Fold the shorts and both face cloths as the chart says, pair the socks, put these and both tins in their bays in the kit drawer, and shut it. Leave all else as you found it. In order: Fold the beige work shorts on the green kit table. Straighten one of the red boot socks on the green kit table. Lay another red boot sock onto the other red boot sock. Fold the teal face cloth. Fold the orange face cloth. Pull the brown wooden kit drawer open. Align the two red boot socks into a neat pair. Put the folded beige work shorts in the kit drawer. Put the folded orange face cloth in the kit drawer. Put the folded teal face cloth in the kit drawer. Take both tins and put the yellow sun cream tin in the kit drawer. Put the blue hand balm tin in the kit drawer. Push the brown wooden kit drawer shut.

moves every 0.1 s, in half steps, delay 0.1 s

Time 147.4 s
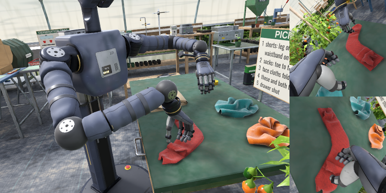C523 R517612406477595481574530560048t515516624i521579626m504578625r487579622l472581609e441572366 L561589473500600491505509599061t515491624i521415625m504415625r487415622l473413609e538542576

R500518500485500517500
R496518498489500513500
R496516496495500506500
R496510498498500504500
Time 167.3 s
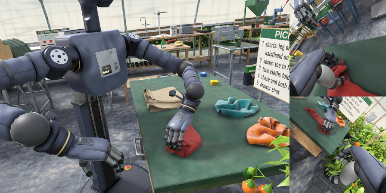C523 R462595352513599505594486532048t515516624i521579626m504578625r487579622l472581609e361532364 L518619410496600496573506568035t515479624i521429625m504428625r487428622l473426609e547572505

hold
hold
L500500500
hold
hold
hold
Li501500500
Lm500501500
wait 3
L498494499504500496500i499500500
L499490497508500493500
L499488497506500492500m500499500
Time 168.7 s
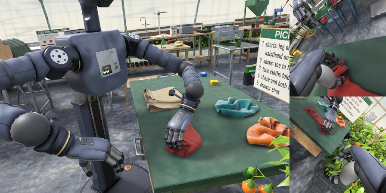C523 R462595352513599505594486532048t515516624i521579626m504578625r487579622l472581609e361532364 L518619410498600498573503568034t515478624i521429625m504429625r487428622l473426609e547571504

L499486497506500492500
L497486496508500493500
L499488497508500493500
L499492497
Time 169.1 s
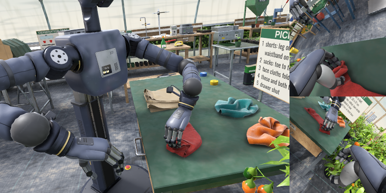C523 R462595352513599505594486532048t515516624i521579626m504578625r487579622l472581609e361532364 L518616410504600504573495568035t515478624i521429625m504428625r487428622l473426609e548568500

L498496499501500498500
hold
hold
hold
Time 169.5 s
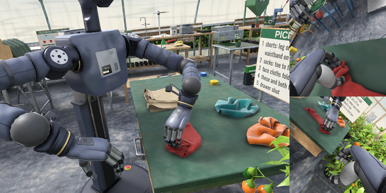C523 R462595352513599505594486532048t515516624i521579626m504578625r487579622l472581609e361532364 L518615409505600505573493568035t515478624i521429625m504428625r487428622l473426609e548566499

hold
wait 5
L499498497500498500500t500507500i500493500m500493500r500493500l500493500
L497496492t500511500i500488500m500488500r500488500l500488500
L497492487499496502500t500510500
